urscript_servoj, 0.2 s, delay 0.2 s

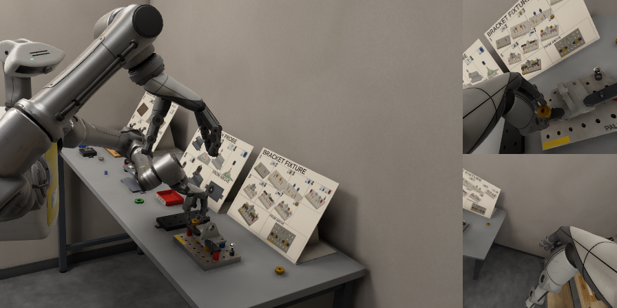R joints 12 109 36 103 -72 96 -153, 400 -396 541, 0 0 -100, 100 0 0, 104, tips 9 -10 133, 25 112 135, 7 113 135, -11 113 131. L joints 50 54 -69 133 30 -105 112, 550 206 92, 0 0 -100, -87 -50 0, 22, tips 15 -30 134, 26 -69 136, 7 -66 135, -11 -47 60. Torso joints 769. Base. Camera 275 -1263 815, 24 92 -31, 97 -23 7
servoj([0.2087, 1.9104, 0.6351, 1.8037, -1.2623, 1.6674, -2.6672]) # right
rq_move(0) # right
set_thumb([0.009, -0.010, 0.133]) # right
set_index([0.025, 0.112, 0.135]) # right
set_middle([0.007, 0.113, 0.135]) # right
set_ring([-0.011, 0.113, 0.131]) # right
servoj([0.8740, 0.9415, -1.2013, 2.3255, 0.5269, -1.8390, 1.9505]) # left
rq_move(202) # left
set_thumb([0.015, -0.030, 0.134]) # left
set_index([0.026, -0.069, 0.136]) # left
set_middle([0.007, -0.066, 0.135]) # left
set_ring([-0.011, -0.047, 0.060]) # left
set_torso([0.769])
set_base([0.000, 0.000, 0.0000])

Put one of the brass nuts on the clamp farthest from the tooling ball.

servoj([0.8656, 0.9400, -1.2077, 2.3207, 0.5142, -1.8321, 1.9507]) # left
rq_move(239) # left
set_thumb([0.015, -0.043, 0.131]) # left
set_index([0.024, -0.059, 0.133]) # left
set_middle([0.007, -0.064, 0.134]) # left
set_ring([-0.012, -0.046, 0.060]) # left
